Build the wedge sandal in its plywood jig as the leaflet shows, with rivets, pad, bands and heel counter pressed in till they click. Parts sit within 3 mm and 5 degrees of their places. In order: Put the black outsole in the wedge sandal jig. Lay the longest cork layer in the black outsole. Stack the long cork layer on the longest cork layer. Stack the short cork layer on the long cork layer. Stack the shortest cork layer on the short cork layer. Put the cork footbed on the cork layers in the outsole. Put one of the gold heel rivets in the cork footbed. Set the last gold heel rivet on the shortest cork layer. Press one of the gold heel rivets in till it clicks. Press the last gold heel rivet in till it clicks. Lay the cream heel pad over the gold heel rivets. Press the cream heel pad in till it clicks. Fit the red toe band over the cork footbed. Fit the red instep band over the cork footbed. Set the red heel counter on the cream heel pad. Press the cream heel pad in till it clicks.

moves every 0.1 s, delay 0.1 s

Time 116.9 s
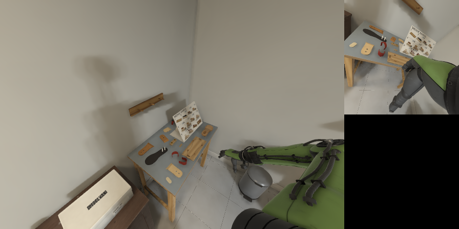C534 R586671359500600500454500589096t515488623i521606624m504606625r487607622e605567294 E472534

hold
E503510
E508535
E516564
E520584
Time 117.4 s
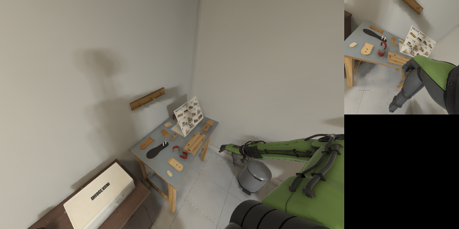C539 R588670358500600500455500589096t515488623i521606624m504606625r487607622e606565292 E473538

E520582
E514559
hold
hold
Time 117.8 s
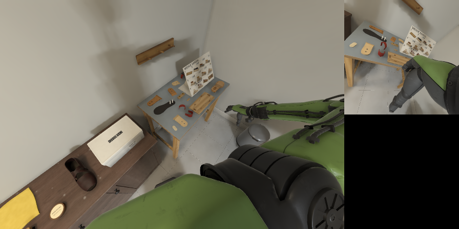C557 R597663354500600500462500592096t515488623i521606624m504606625r487607622e611559287 E478556

hold
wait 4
Ri499500500m500496500
Ri497500500m500476497r500484501
Ri496500500m501450480r500456492
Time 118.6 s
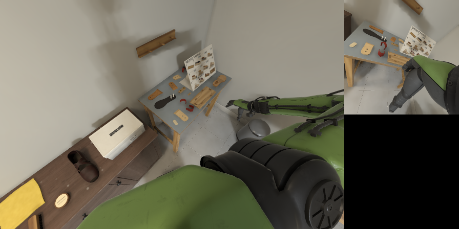C558 R598663354500600500462500593096t515488623i521606624m504605625r487607622e611558287 E478558

Ri495500500m502447456r502439465
Rm502468458r503455448
Rm501489476
hold
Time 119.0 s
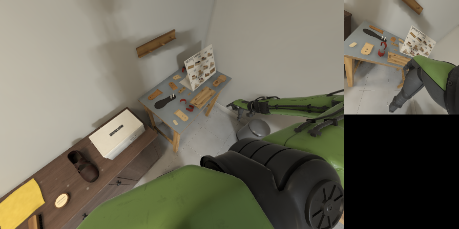C558 R598663354500600500462500593073t515488623i515605624m506546585r489542587e611558287 E478558

Rm500499495r500500494
Rr500501496
hold
hold
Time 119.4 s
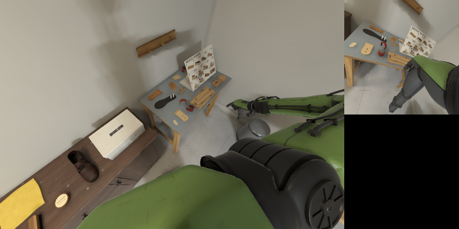C558 R598663354500600500462500593072t515488623i515605624m506543576r490540568e611558287 E478558

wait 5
R506506488498499503500t500506502i500488502
R514512475496497506500t500512502i500483502
R520516462495496508500t500511501i500485501
R523516453494496509500t500511500i500489500
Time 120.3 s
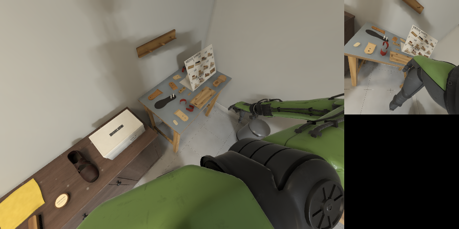C558 R601665349496600497461501592060t515494625i515594626m506543574r490541566e613561284 E478558

R523514448494496511500t500509500i500496500
R521510447495496511500t500510500i500496500
R519506446495496511500t500504500i500495500m500500499r500500499
R518503445496496511500t501517499i502479498m500500497r500500497
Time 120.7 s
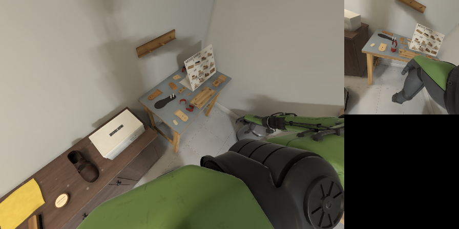C558 R610671327481598489455502589042t515507625i515584626m506543574r490541566e614567273 E478558

R517500444497497511500t500502500i500500499m501500500r500499500
R515497443498497511500i500506500m500500501r500500501
R513494444498498510500
R511491444498498510500
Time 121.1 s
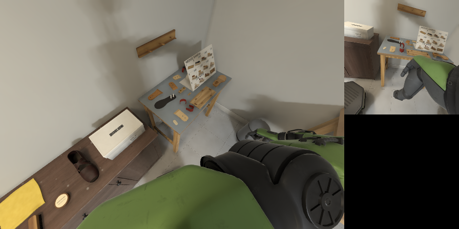C558 R617672303467593484451498587033t515514625i515579625m507543574r490540566e615572262 E478558

R509488444499498510500
R508486445500499510500
R505486454500500509500
R503488467500500506500
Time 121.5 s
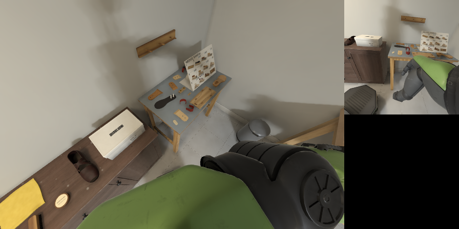C558 R621667279454587482450491586036t515511625i516582625m506543574r490540566e615575251 E478558

R501493483500500503500
hold
hold
hold
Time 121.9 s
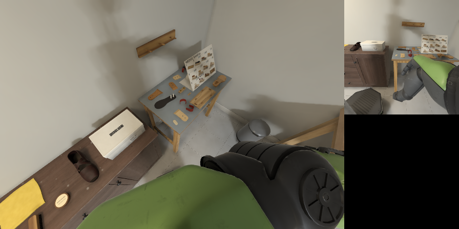C558 R622664270449584483450487586036t515511625i516582625m506543574r490540566e615576247 E478558

hold
R499499499500500500500 B500500503
B500500509
B500500516
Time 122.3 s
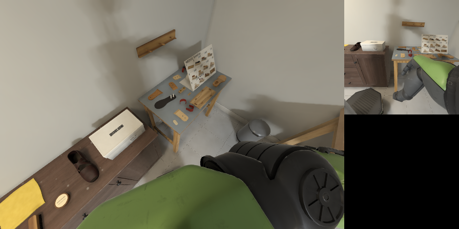C558 R622664270449584482450488586036t515511625i515582625m506543574r490540566e615576247 E478558

B500500523
R499500501 B500500529
R499500501 B500500536
B500500541
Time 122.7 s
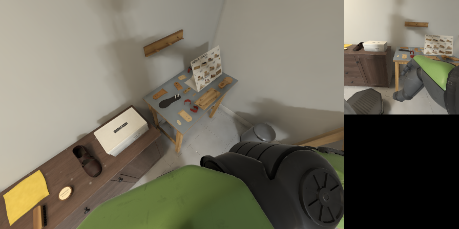C558 R622664270448584482450488586036t515511625i516582625m506543574r490540566e614576248 E478558

B500500547
B500500552
R499499501 B500500557
B500500562
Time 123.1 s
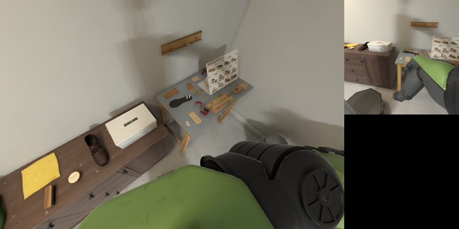C558 R622664271448584482450488586036t515511625i515582625m506543574r490540566e615576247 E478558

B500500566
B500500571
R499500500 B500500574
B500500577
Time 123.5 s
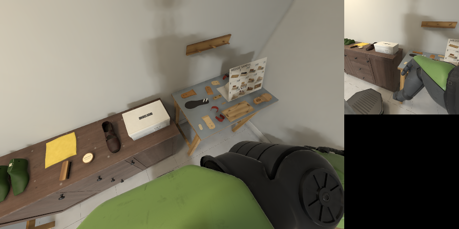C558 R622664271448584482450487586036t515511625i516582625m506543574r490540566e615576247 E478558

B500500580
R499499500500499500500 B500500582
B500500583
B500500585
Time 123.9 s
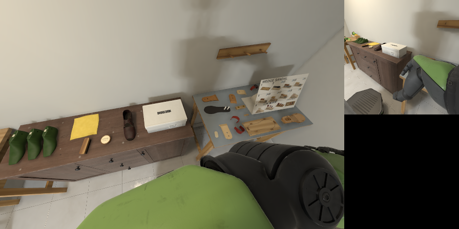C558 R621664271448584482450488586036t515511625i515582625m506543574r490540566e615576247 E478558

R500500500 B500500586
B500500587
B500500586
B500500585
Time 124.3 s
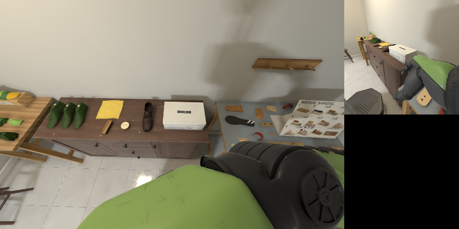C558 R621664271449584482450488585036t515511625i515582625m506543574r490540566e615576247 E478558

B500500585
B500500582
B500500580
B500500577
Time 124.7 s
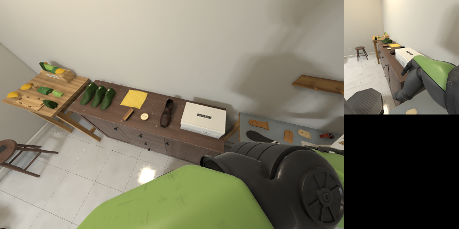C558 R621664271449584482449488585036t515511625i515582625m506543574r490540566e615576247 E478558

B500500574
B500500569
B500500565
B500500561
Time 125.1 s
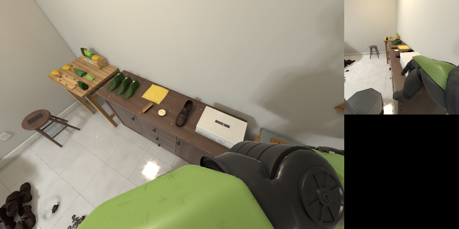C558 R622664271449584482449488585036t515511625i515582625m506543574r490540566e615576247 E478558

B500500556
B500500551
B500500545
R500500499 B500500540
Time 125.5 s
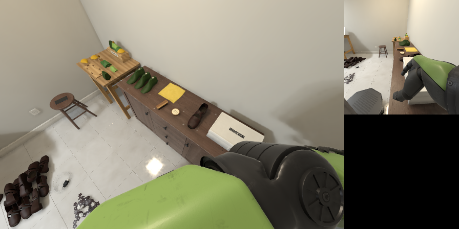C558 R622663271449584482449488585036t515511625i515582625m506543574r490540566e615576247 E478558

R500500499500501500500 B500500534
B500500528
R500500499 B500500520
B500500514
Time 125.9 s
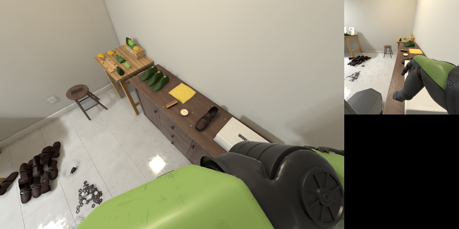C558 R622664271448584482450488586036t515511625i515582625m506543574r490540566e615576247 E478558

R501500498 B500500508
B499500504
B493500505
B485500511
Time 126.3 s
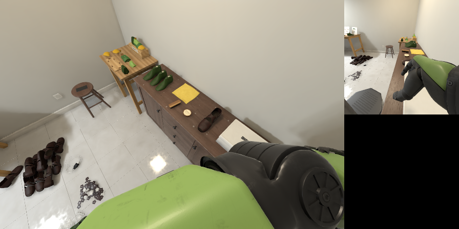C558 R622664270449584482450488586036t515511625i515582625m506543574r490540566e615576247 E478558

R500500499 B477500518
B469499524
B461499530
B454499534
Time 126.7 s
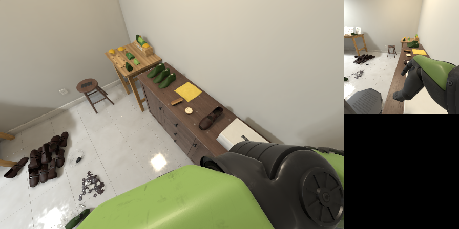C558 R622664270449584482450488586036t515511625i515582625m506543574r490540566e615576246 E478558

R500500500 B448498539
B443498545
B438497548
B434497551
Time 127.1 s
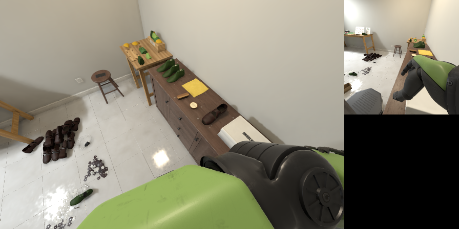C558 R622664271449584482450488586036t515511625i515582625m506543574r490540566e615576247 E478558

B431497552
B429496553
B429496555
B429496553
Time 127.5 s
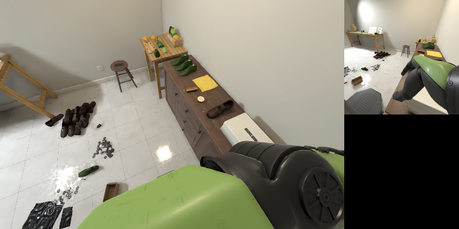C558 R622664271449584482450488586036t515511625i515582625m506543574r490540566e615576247 E478558

R500500501 B430496552
B432496551
B435497548
B440497544
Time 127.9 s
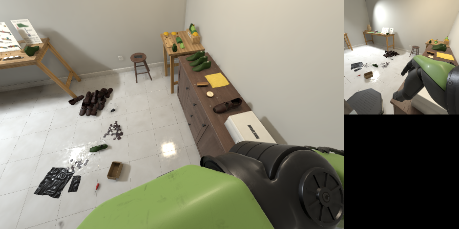C558 R622664271449584482450488586036t515511625i515582625m506543574r490540566e615576247 E478558

B445497542
B450498538
B456498532
B463498528
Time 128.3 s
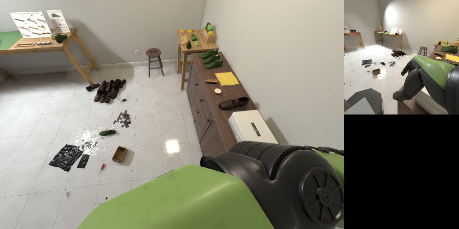C558 R622664271449584482450488586036t515511625i515582625m506543574r490540566e615576247 E478558

B471499522
B479499513
R500500500 B488499508
B495499503
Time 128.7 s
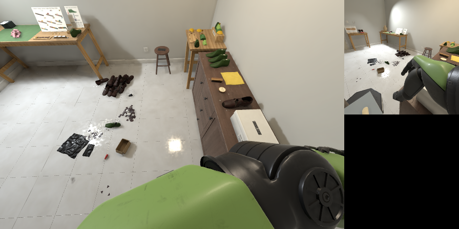C558 R622664271448584482450488586036t515511625i515582625m506543574r490540566e615576248 E478558

B500499494
B501499480
B500499465
B500499452
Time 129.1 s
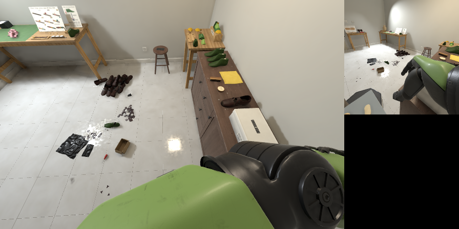C558 R622664270449584482450488586036t515511625i515582625m506543574r490540566e615576246 E478558

R501500497 B500499441
B500499432
R500500499 B500499427
B500499426
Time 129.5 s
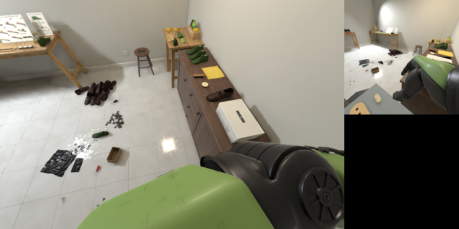C558 R622664270449584482450488586036t515511625i515582625m506543574r490540566e615576247 E478558

B499499429
B499499434
B499499442
B499499454
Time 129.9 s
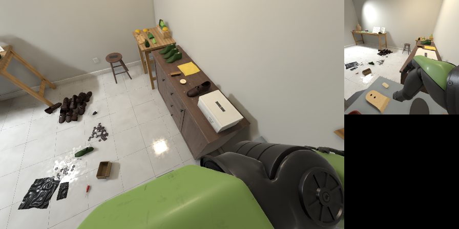C558 R622664270449584482450488586036t515511625i515582625m506543574r490540566e615576247 E478558

R498499502 B499499466
B500499481
hold
R499500502
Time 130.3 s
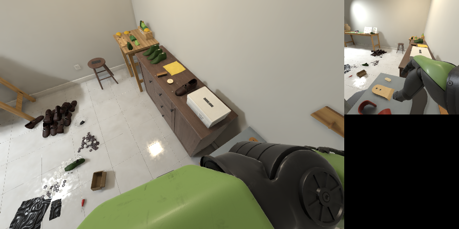C558 R622664270448584482450487586036t515511625i515582625m506543574r490540566e615576247 E478558

hold
hold
hold
B500500500
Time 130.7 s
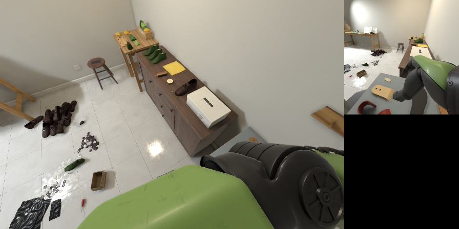C558 R622664270448584482450488586036t515511625i515582625m506543574r490540566e615576247 E478558

R500503500e500503500
R500510500e500510500
R500517500e500518500
R500523500e500522499
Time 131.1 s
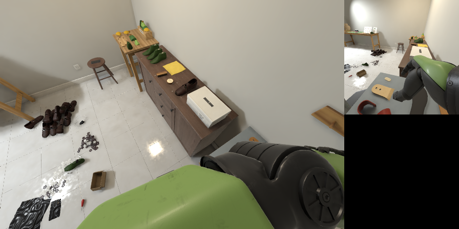C558 R622664270449584482450488586036t515511625i515582625m506543574r490540566e615576247 E478558

R500528500e500524498
R500529500e499524498
R501525500e500523499
R501522500e500522500
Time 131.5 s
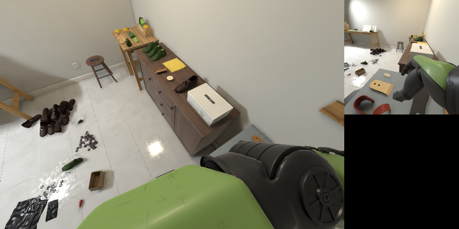C558 R621665270449584483451488586036t515511625i515582625m506543574r490540566e615576246 E478558

R501524500e500522500
R501525500e500523500
R501524500e500522500
R501522500e500522501
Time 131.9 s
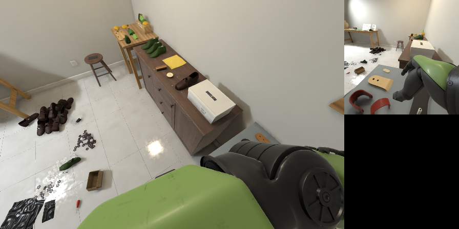C558 R621665270449585483451488586036t515511625i515582625m506543574r490540566e615576246 E478558

R501517500e500521502
R501510500e500513502
R500503500
hold
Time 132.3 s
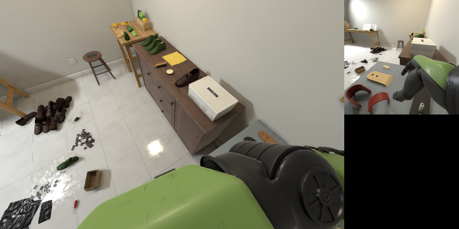C558 R622664270449584482450488586036t515511625i515582625m506543574r490540566e615576247 E478558

R498499500
hold
hold
R511502503501502496500
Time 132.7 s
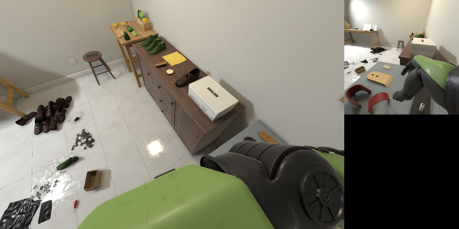C558 R622663270448584482450488586036t515511625i515582625m506543574r490540566e615576247 E478558

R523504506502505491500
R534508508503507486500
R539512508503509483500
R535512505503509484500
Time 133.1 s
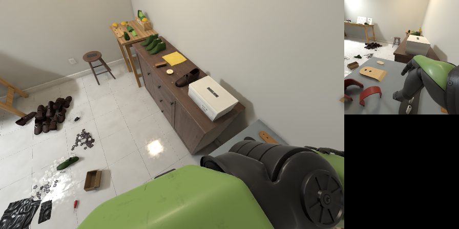C558 R631666273458590487454491588036t515511625i516582625m506543574r490540566e614578247 E478558

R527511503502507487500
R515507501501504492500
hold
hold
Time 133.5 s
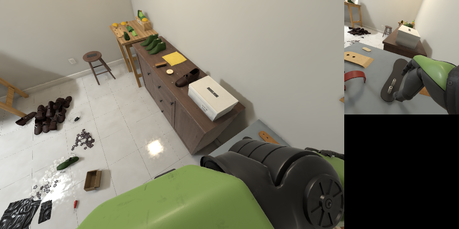C558 R643670275474596493462496592036t515511625i516582625m506543574r490540566e613582247 E478558

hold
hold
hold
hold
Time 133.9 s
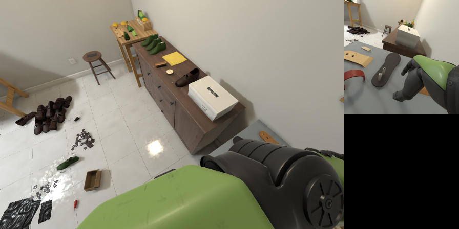C558 R643670275474596493462496593036t515511625i516582625m506543574r490540566e613582247 E478558

R487497500498498506500
R475497500497497510500
R473510500497499506500
R477524498498503500500
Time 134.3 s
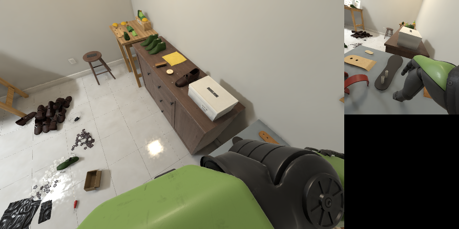C558 R638670275467594491461495592036t515511625i516582625m506543574r490540566e613580247 E478558

R486526498500504496500
R494520499501503495500
R498513500501502496500
R499508500500502497500
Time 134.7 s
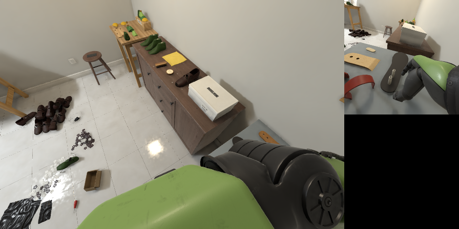C558 R632679274470595491464498593036t515511625i516582625m506543574r490540566e613582244 E478558

R500504500500501498500
hold
hold
hold
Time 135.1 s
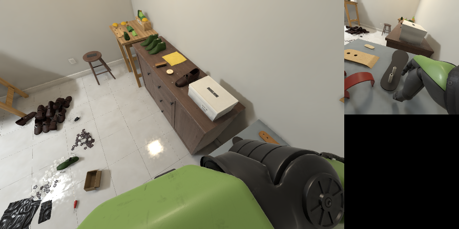C558 R631681274472596491465498594036t515511625i516582625m506543574r490540566e612583243 E478558

R501486501499498504500
R501473501499496509500
R501468501498495510500
R500471500498495509500
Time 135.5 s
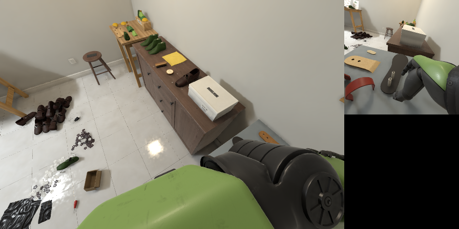C558 R632674274465593489462496592036t515511625i516582625m506543574r490540566e613581245 E478558

R499482500498497505500
R499493500499499502500
hold
hold
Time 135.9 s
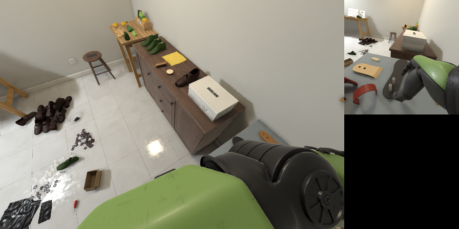C558 R632668274459590485459496591036t515511625i516582625m506543574r490540566e614578248 E478558

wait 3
R488500501499499503500
R478503502497498505500
R478517502498501500500
R483529500501504494500
